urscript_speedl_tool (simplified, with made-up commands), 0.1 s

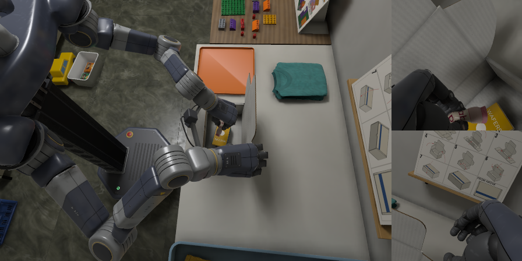R 88 581 184, 30 89 34, 95 -29 -8, 26, tips 15 26 124, 21 67 125, 4 67 125, -13 68 122, -27 70 109. L 42 769 338, 0 100 1, -96 0 29, 0, tips 14 -31 124, 21 -46 124, 4 -45 124, -13 -47 121, -28 -49 109. Base. Camera 901, -8 92 39, 100 8 0

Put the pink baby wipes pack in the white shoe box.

right: speedl(in_tool([0.000, 0.000, 0.000, 0.00, 0.00, 0.00]), a=5)
right: rq_move(186)
right: set_thumb([0.000, 0.000, 0.000])
right: set_index([0.000, 0.000, 0.000])
right: set_middle([0.000, 0.000, 0.000])
right: set_ring([0.000, 0.000, 0.000])
right: set_little([0.000, 0.000, 0.000])
left: speedl(in_tool([-0.011, -0.009, 0.224, 0.00, 0.06, 0.00]), a=5)
left: rq_move(255)
left: set_thumb([0.000, 0.000, 0.000])
left: set_index([0.000, 0.000, 0.000])
left: set_middle([0.000, 0.000, 0.000])
left: set_ring([0.000, 0.000, 0.000])
left: set_little([0.000, 0.000, 0.000])
set_base([0.000, 0.000, 0.00])
